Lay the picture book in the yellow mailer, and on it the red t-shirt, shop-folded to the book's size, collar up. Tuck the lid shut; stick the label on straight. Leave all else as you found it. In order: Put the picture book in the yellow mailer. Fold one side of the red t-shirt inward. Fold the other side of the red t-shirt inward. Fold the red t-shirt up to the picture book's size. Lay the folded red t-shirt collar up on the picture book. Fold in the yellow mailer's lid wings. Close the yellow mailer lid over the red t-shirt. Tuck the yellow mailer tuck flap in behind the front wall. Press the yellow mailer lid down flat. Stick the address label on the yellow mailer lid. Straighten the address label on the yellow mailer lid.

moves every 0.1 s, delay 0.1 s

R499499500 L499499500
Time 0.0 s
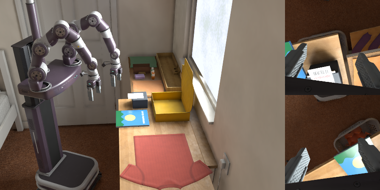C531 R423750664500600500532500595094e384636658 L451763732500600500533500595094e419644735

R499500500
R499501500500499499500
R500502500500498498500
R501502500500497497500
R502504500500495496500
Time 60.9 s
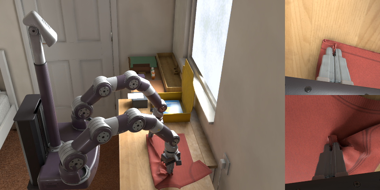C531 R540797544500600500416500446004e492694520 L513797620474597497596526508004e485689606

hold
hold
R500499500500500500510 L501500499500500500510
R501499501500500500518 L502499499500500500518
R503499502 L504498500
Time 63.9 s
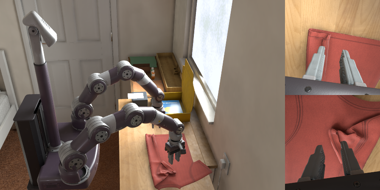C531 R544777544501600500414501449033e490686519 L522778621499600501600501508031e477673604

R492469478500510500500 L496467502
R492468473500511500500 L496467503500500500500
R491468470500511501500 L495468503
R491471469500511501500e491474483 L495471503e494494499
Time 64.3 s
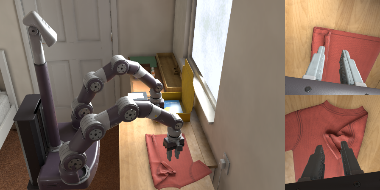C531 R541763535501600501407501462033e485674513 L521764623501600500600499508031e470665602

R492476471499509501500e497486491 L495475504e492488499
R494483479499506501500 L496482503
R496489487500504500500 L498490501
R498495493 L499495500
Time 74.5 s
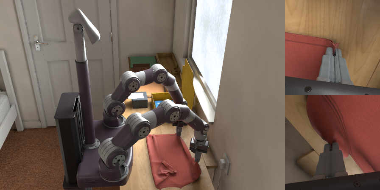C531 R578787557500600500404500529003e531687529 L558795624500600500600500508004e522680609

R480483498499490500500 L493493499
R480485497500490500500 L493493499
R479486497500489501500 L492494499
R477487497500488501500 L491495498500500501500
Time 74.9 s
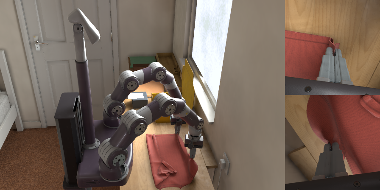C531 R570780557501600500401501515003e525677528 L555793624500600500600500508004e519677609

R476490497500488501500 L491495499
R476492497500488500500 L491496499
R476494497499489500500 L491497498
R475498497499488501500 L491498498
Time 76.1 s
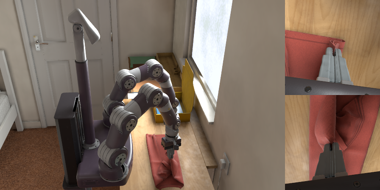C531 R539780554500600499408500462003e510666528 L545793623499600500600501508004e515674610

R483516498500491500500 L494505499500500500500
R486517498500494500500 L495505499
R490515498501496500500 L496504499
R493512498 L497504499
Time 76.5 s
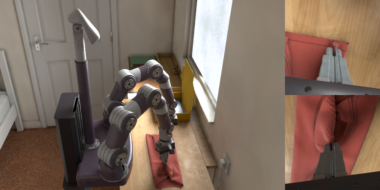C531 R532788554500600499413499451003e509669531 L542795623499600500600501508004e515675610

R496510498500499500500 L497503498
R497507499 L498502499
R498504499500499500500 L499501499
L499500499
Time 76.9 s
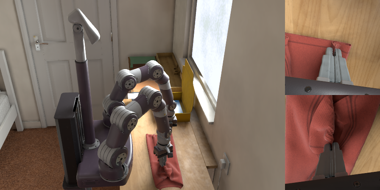C531 R530793553500600499414499449003e510672533 L541797623499600500600501508004e516676611

hold
R499499499
hold
R499499499500500500510 L499499499500500500510
R498499498500500500507 L498499499500500500506
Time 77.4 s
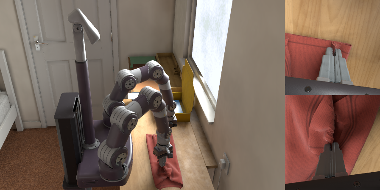C531 R530793553500600499415499448003e510673533 L541797623499600500600501508004e516676611

R497499498500499500510 L496499499500500500507
R495499497 L494498499
R494499496500500500513 L493498499
R493500495 L493498499
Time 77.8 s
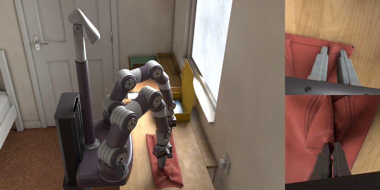C531 R529793553500600499415499447010e509672533 L540797623499600500600501508021e515676611

R493500495 L493498499
R494499496 L492499498
R494499496 L492499498
R494499496 L493499499
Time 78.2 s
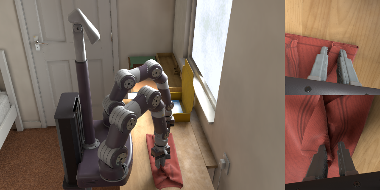C531 R527793551499600499415499448023e508671533 L537797622499600500600501508021e514675611

R494499496 L492499499500500500503
R494500496 L492499499
R494500496 L493499499
R495499496 L494499499
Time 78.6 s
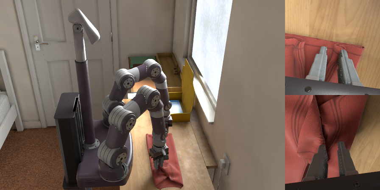C531 R524793550499600499415499448023e507671532 L534797622499600499600501508024e513674611

R496499497 L496499498
hold
L499499499
hold
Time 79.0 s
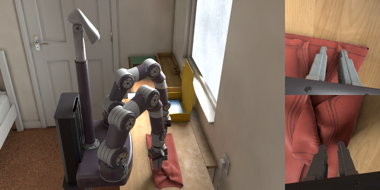C531 R523793549499600499415499448023e507670532 L532797622499600500600501508024e512674611

hold
hold
R499494499e494497494 L499493499e493498497
R500487499500501499506e492492491 L499487499500500500504e489493495
R501476497 L499477499
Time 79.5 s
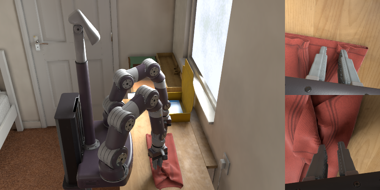C531 R523792549500600499415499448023e506670531 L533795622499600499600501508024e511673611

R503467496501502500505 L499468499501500499503
R506465494501503500500 L499465499
R509465491500504500500 L500463499
R512468487500508500500 L501465500
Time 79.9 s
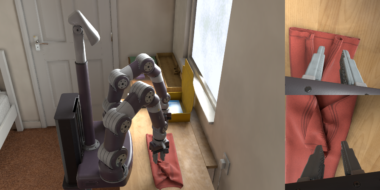C531 R525778547500600500413501451034e501661524 L532782622501600500600499508032e504665607

R515471483500512500500 L502467500
R518474478499514500500 L503471500
R521475472499514500500 L504472500
R525479467500514500500 L505475500
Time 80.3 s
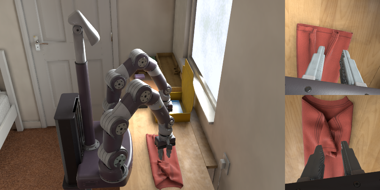C531 R532765539501600500405501467034e498654514 L533768622501600500600499508032e496656603

R528482463499513500500 L507477501
R527487463499512500500 L507482501
R525491465499511500500 L506486501
R519495475499507500500 L504491501
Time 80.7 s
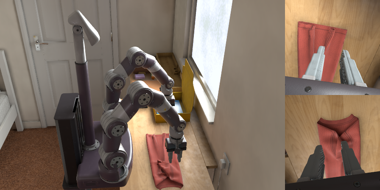C531 R544758523500600501401500486034e499651505 L537759623500600500600500508032e493653601

R512497484499504499500 L502496501
R505499491499502499500 L500498500
hold
hold
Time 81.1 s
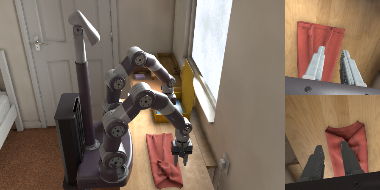C531 R549757518500600500400500492034e502651502 L538757623500600500600500508032e493652601

hold
hold
hold
B497500495
B487501482
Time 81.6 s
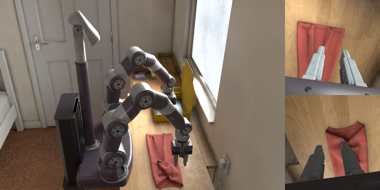C531 R549757517500600500400500492034e502651502 L538757623500600500600500508032e492652601

B473503465
B462504451
B456505442
B456505441
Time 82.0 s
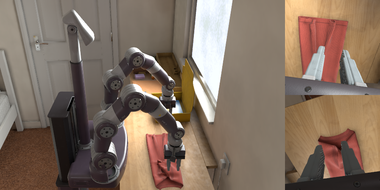C531 R536758508500600500400500502034e487651498 L536757615500600500600500498032e487652597

B460505447
B469504460
B483502477
hold
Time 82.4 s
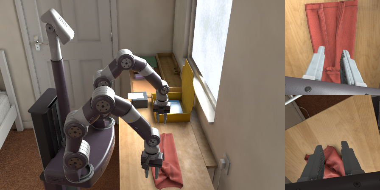C531 R512757497501600500401501517034e463651494 L528757602500600500599500483032e479652592

L504501499
hold
hold
hold
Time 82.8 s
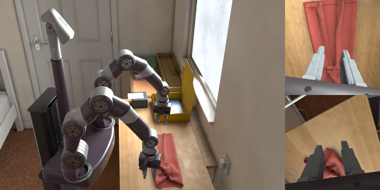C531 R512758496500600500402500518034e462651494 L529757601500600500598500482032e479652591

L498498499
R500499501500502500500 L501499497500501500500
R502500502500504499500 L504500495500503500500
R501500503501505499500 L506500492500504500500
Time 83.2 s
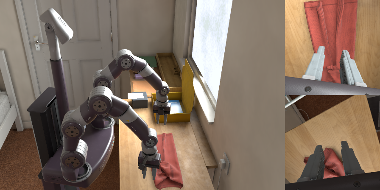C531 R511757496500600500402501520034e462651494 L529757600500600500598500481032e479652591

R501500504501506499500 L508499489500506500500
R501500505501508499500 L509499487500507500500
R502501507501510498500 L510500484500508499500
R503502508501512498500 L512501481500509499500
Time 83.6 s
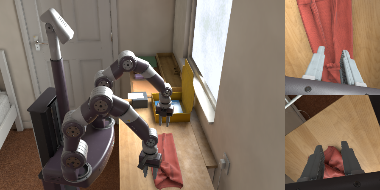C531 R512758498502600501404502529034e462651494 L533757596500600501596500473032e482654589

R503503508502513498500 L514502478499511500500
R504504509502514497500 L514502476499512500500
R504505509501515497500 L513502475500512499500
R503505509502515498500 L512503475500512499500
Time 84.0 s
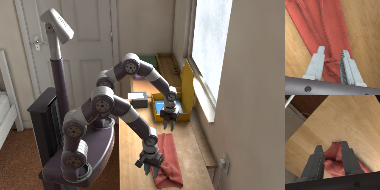C531 R514759502506600502412504548034e463652496 L539758587500600500590500457032e487656586

R503506509502514498500 L512503475499512500500
R503507509502514497500 L511504474499512500500
R503508509502514497500 L509505474499512499500
R503509509502514498500 L508505473499512499500
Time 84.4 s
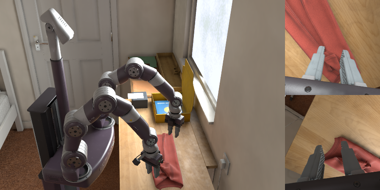C531 R516762506510599503425506566034e465654498 L545760576500600500581500441032e492659581

R503509508501515498500 L507505473500512500500
R504508508501515497500 L506506473500512500503
R503509509502514497500 L505507472499512499500
R503510508502514497500 L504507472499511499500
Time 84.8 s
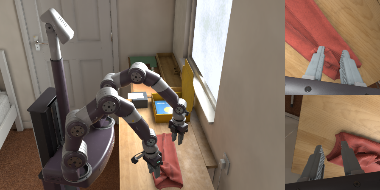C531 R518767510514599502443507582034e467656500 L549763564500600501569501427035e496663575

R503510508502514498500 L502507471499512500500
R503511508502513498500 L501509471499512501500
R502513508502511499500 L501513470499511501500
R502515509502510499500 L500517470499511501500
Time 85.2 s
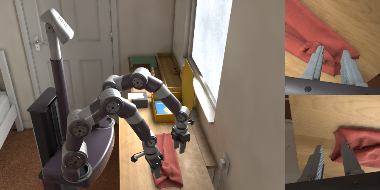C531 R520772514517599501461506592034e470659503 L551767551499600500554500416035e499667568

R502518508502510499500 L499522469499511501500
R502519508502510499500 L498525470499511501500
R502519508502509500500 L498526471499511501500
R502518507502508500500 L498525474499510500500
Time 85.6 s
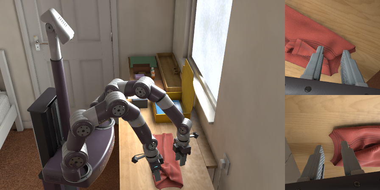C531 R522780517518598501477504597034e475665506 L551776538497600500539501408035e503676560

R501516506502507499500 L497523477499508500500
R500513505502506499500 L497519481499506500500
R500511504501505499500 L497515485499505500500
R500509503501504499500 L497511488499504500500
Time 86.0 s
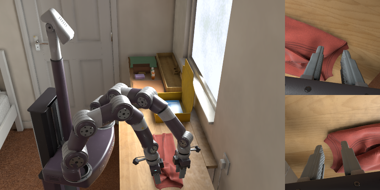C531 R523788520518598501488501599034e479671509 L551787527495600500527501404035e506685553

R499505502501502500500 L498507492500503500500
R499503501500501500500 L499504495500502500500
R499501500500501500500
L499500499
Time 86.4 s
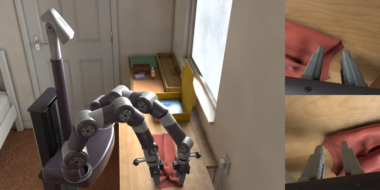C531 R523791521519598501492500600034e480673510 L550791523495600500522501402035e507689550

hold
hold
R500501501 L499501501
R500504501 L500503501
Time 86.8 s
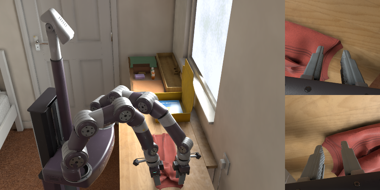C531 R523791521519598501492500600034e481673510 L550791523495600499522501402035e507689550

R500506501 L500506502
R500507502 L501508502
R500508502 L501509502
R500508502 L500509502
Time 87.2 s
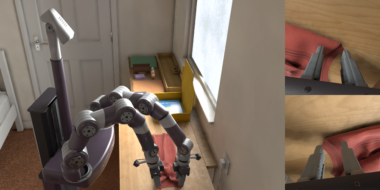C531 R523794521519598501492500600034e482675511 L551794524495600499522501402035e508691550

R500506501 L500507502
R499504501 L500504501
R499502501 L500502501
hold
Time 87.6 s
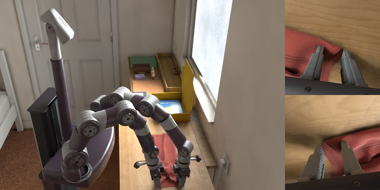C531 R524797522519598501492500600034e483678511 L551797524495600499522501402035e509694550

hold
hold
R499500500
R499501500 L499501500
R499502500 L499503500
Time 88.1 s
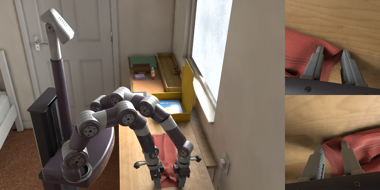C531 R524797522519598501492500600034e483678511 L551798524495600499522500402035e509694550

R500502500 L499503500
R500502500 L498503500
R500502500 L498503500500500500497
L499502500500500500509
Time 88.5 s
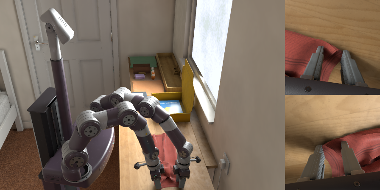C531 R524798522519598501492500600035e484679511 L551799524495600500522501402033e509695549

R500502500 L499502500
hold
hold
hold
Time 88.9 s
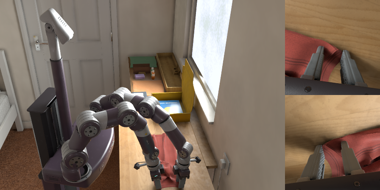C531 R524798522519598501492500600034e484680512 L551799524495600500522501402034e509695549

L499503500
R500502500500500499496 L499503501499500501497
R500502501 L498502502
R499502502500500500495 L498502502500500500495
R499502502 L498503503500500500500
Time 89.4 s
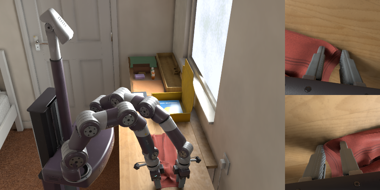C531 R524799522520598502492500600030e484680511 L551799525495600499522501402031e509695550

R499502502499500500496 L498503503499500500496
R499502503 L498502504
R499502503500500500496 L498502503500500501496
L498503503
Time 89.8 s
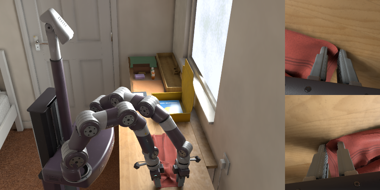C531 R524799523519598501492500600022e483680512 L551799525495600499522500402022e509695550

R499502502500500500496 L498503503500500500495
R499502503 L498502504
R499502503499500500496 L498503504500500501496
R499502503
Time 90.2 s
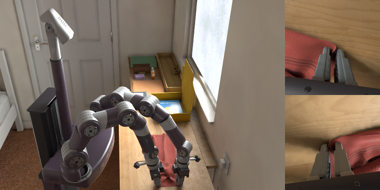C531 R524799524519598502492500600014e483680513 L551799526495600500522501402013e509694550

R499502502500500500495 L498503503500500500495
R499502503500500500495 L498503504500500500495
L498503504
hold
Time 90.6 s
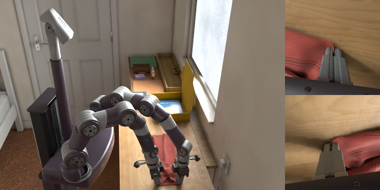C531 R524798525520598501492500600003e483680513 L550799527495600500522501402004e509694551

hold
L499502501500500500490
hold
L498503501
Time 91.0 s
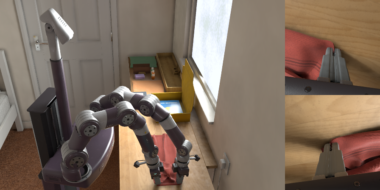C531 R524798526520598501492500600003e483680513 L550799528495600499522501402003e509694551

hold
hold
R499501502 L499501502
R499498502 L499498503
R498493503 L499493504
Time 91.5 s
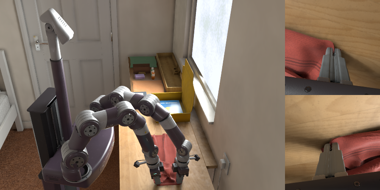C531 R524798526520598501492500600003e483680514 L550799528495600499522501402003e509694551

R498487505 L499487504
R498482507500500501500 L498481506500500501500
R498479508 L498478508
R498478508 L499477508500499500500
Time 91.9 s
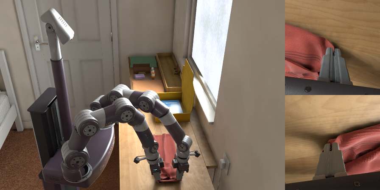C531 R524792528519598501492500600003e481676514 L550793530494600499521500402003e508689553

R498478509500500499500 L499477509
R498478510 L498477510501499499500
R498478510501500499500 L498477510500498498500
R498478511501500499500 L498478511500498498500
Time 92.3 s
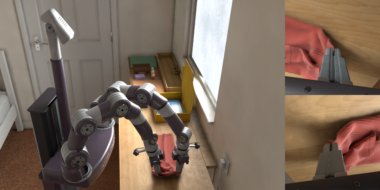C531 R523782532520598502492500600003e476670515 L550783534496600500523500403003e505681556

R499479512500500499500 L499479512501498499500
R499480513500500499500 L499480512
R498481514 L499480513
R498482515 L498481515500500500500
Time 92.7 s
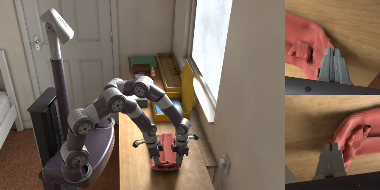C531 R523773538522598502492500600003e471665515 L549774540497600500525500403003e502674560

R498482516 L498482516
R498485514 L498485514
R499488511 L499488511
R499493507 L499492507
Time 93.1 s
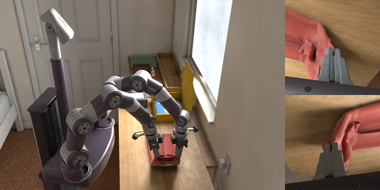C531 R522766544522598502492500600003e467662517 L549767546497600499525500403003e499668565

R499496504 L499495504
R499498502 L499498502
hold
hold
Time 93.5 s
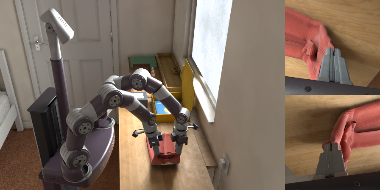C531 R522765546522598502492500600003e467661517 L549765548497600500525500403003e498667566

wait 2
B499503500
B497513500
B493527500
B489539500
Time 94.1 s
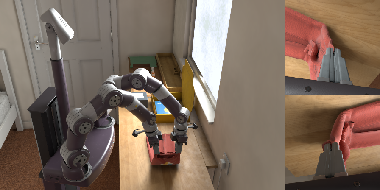C531 R522765548522598503492499600003e467661520 L549765551497600500525501403003e498667569

B487549501
B486554501
B485556500
B485554500
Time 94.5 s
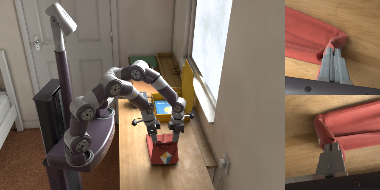C531 R520765573522598502492500600003e465661541 L547765575497600499525500403003e496667590

B487548501
B489538501
B493525500
B497513500
